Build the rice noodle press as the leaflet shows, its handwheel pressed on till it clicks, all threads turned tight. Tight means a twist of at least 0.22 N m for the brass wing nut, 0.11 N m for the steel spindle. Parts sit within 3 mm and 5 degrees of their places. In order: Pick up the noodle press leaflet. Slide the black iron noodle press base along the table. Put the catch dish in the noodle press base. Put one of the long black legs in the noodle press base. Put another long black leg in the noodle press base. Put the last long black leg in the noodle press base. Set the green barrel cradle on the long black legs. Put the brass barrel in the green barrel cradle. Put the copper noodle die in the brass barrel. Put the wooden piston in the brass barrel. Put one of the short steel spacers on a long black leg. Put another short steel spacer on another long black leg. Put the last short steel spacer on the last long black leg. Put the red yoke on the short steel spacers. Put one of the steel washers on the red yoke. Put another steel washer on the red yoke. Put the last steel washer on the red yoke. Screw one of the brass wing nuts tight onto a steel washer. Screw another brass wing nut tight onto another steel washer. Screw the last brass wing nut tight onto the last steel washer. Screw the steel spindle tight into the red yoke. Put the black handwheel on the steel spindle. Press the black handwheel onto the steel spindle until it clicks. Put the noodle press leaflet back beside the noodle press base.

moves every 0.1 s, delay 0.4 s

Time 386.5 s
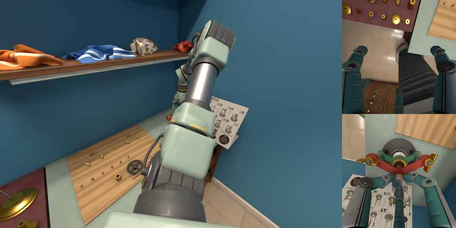C532 R516598407500600500453500588024t500480645i517510645m483511645e530502347 L393577245500600500511500599142t500582647i571459647m429459647e403525175 E416532

R501498499500427500500
R501498499500426500500
R501498499500426500500
R501499499500426500500
R501499499500427500500i501500500m500501500e512513502
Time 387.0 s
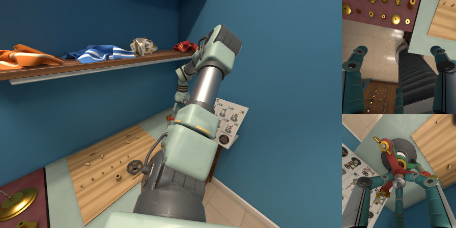C532 R516597407500600500410500544030t500476646i519512646m481512645e536506347 L393577245500600500511500599142t500582647i571459647m429459647e403525175 E416532

R501499499501427500500
R501498499500426500500
R501498499500426500500t500499500i501500500m499500500
R501498498500426500500i501501500m498500500
R501499498500427500500
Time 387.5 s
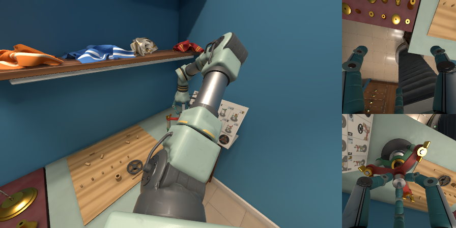C532 R516597407500600500425500434030t500476646i520512646m481512645e541510347 L393577245500600500511500599142t500582647i571459647m429459647e403525175 E416532

R501499498500426500500t500499501m499500501
R501499499500426500500i501500501m499500501e506510502
R501498499500426500500t500499501m499500501
R501498499500427501500t500499500i501500500
R501498499500427500500i501500500
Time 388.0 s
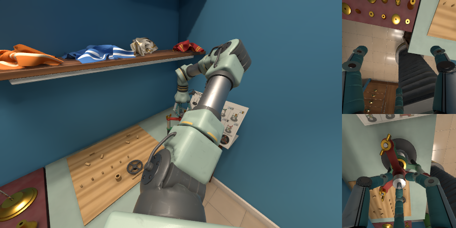C532 R516597407500600500522500402033t500475646i521513646m479513645e545513347 L393577245500600500511500599142t500582647i571459647m429459647e403525175 E416532

R501499499500426500500m499500500
R501499499500426500500
R500499499500426500500e503507502
R501498499500426500500
R501498498500428500500
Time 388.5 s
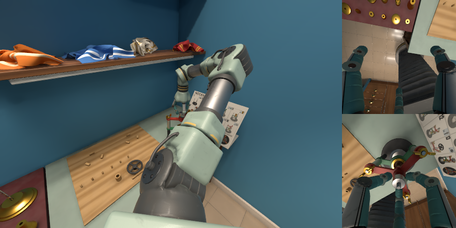C532 R516597407500600500596500472036t500474647i522513646m478513647e548516347 L393577245500600500511500599142t500582647i571459647m429459647e403525175 E416532

R501498498500439500500
R501499499500454500500t500504500i496498500m504498500
R501499499500479500500t500505500
R501499499500503500500t500505500i496498500m505498500
R501499499500531500500t500501500i499499500m501499500e499502502
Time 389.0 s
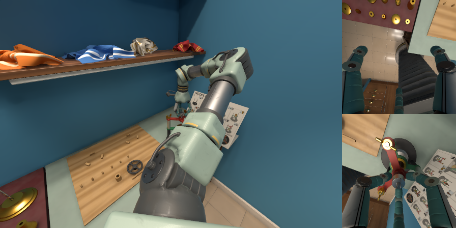C532 R516597407500600500577500564036t500474647i523513647m477513647e549518347 L393577245500600500511500599142t500582647i571459647m429459647e403525175 E416532

R501499499500552500500t500505498i493496497m507496497
R501499499500565500500t500511494i485492492m514492492
R501499499500570500500t500517492i479489488m520488488
R501498499500570500500
R501498499501570500500t500515493e497498501
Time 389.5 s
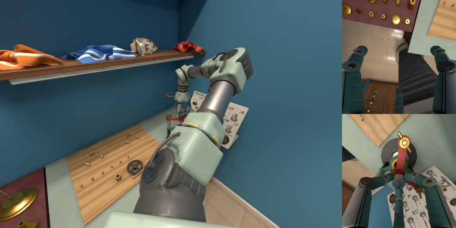C532 R516597407500600500548500587028t500478647i519511647m481511647e549518348 L393577245500600500511500599142t500582647i571459647m429459647e403525175 E416532

R501498499501570500500
R501498499501571500500
R501498499500571500500
R501498499500571500500
R501498499500570500500e494497502
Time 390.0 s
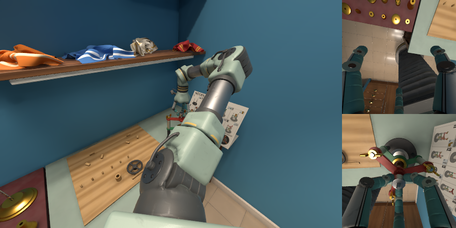C532 R516598407500600500600500509024t500480646i517509645m483510645e548517348 L393577245500600500511500599142t500582647i571459647m429459647e403525175 E416532

R501498499501570500500
R501498499501570500500
R501498499500571500500
R501498499500571500500
R501498499500571500500e491494502
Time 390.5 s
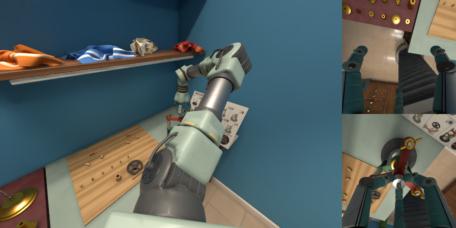C532 R516598407500600500559500419024t500480646i517510645m483510645e546515348 L393577245500600500511500599142t500582647i571459647m429459647e403525175 E416532

R501498499500570500500
R501498499500570500500
R501498500500570500500i481490489m518487489
R501498499500571500500e488492501
R501498499501571500500
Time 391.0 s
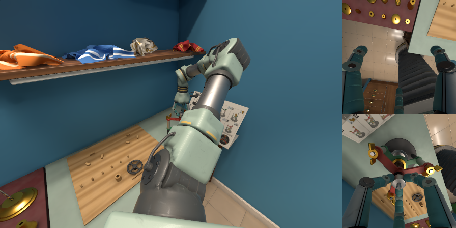C532 R516598407500600500462500408024t500480646i517510645m483510645e543512347 L393577245500600500511500599142t500582647i571459647m429459647e403525175 E416532

R501498499501571500500
R501498499500570500500
R502498499500570500500e484492503
R502498499500570500500
R502498499500569500500
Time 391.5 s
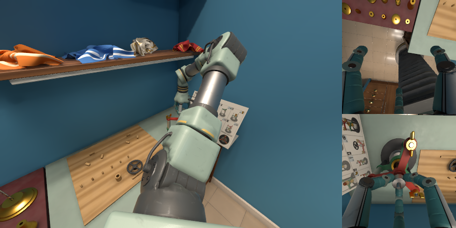C532 R516598407500600500401500485024t500480646i517510645m483510645e540509347 L393577245500600500511500599142t500582647i571459647m429459647e403525175 E416532

R502498499500559500500
R501497499500545500500
R501497499500527500500
hold
Rt500512495i484493492m514489492
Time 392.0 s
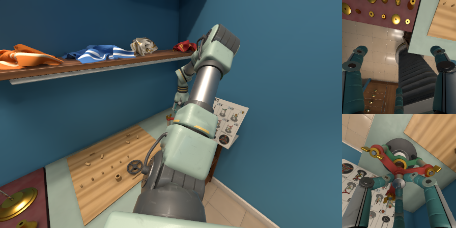C532 R516598407500600500435500576024t500480646i517509645m483510645e533504348 L393577245500600500511500599142t500582647i571459647m429459647e403525175 E416532

Rt500511495i485494493m512490493
Rt500513494i483493492m514489492
R502498499501499500500t500510496i487495494m511492494
R501498499501494500500t500503499i496498498m504497498
R501498499500486500500t500499500i501500500m500501500
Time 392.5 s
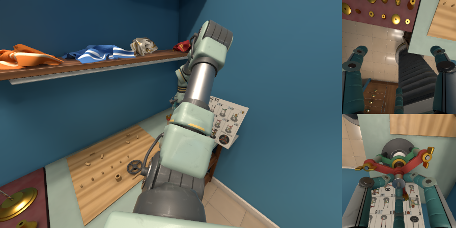C532 R516598407500600500472501596024t500479646i517509646m483510645e529502348 L393577245500600500511500599142t500582647i571459647m429459647e403525175 E416532

R501498499500468500500t500498500i502501500m498501500e511508501
R501498499500449500500t500497500i503501500m498502500
R501498499500436500500
R501498499500431500500
R500499498500430500500i501501500m499501500
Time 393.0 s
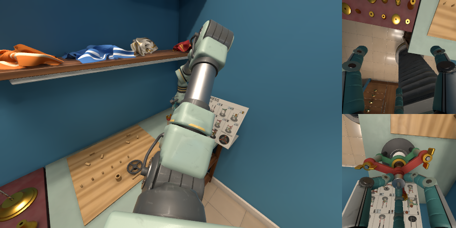C532 R516598407500600500466500594027t500478646i518510646m482510646e529502348 L393577245500600500511500599142t500582647i571459647m429459647e403525175 E416532

R500499498500429500500e516514502
R500499498500429500500m499501500
R501498499500430500500t500499500i501501500m498501500
R501498499500430500500
R501499499500430500500
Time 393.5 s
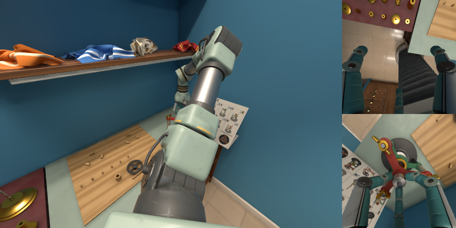C532 R516598407500600500407500537032t500475646i521512646m480512646e536506347 L393576245500600500511500599142t500582647i571459647m429459647e403525175 E416532

R501499498500429500500
R501499499500429500500e509511502
R501498499500429500500
R501498499500430500500
R501498499500430500500
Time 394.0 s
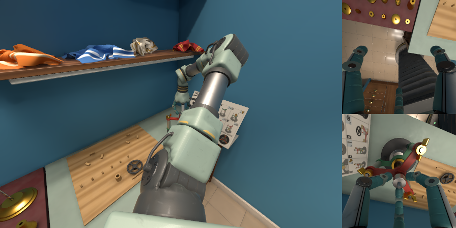C532 R515598407500600500420500439035t500474646i522513646m478513646e542511347 L393577245500600500511500599142t500582647i571459647m429459647e403525175 E416532

R501499498500430500500
R500499498500429500500
R501499498500429500500e505509502
R501498499500429500500
R501498499500429500500
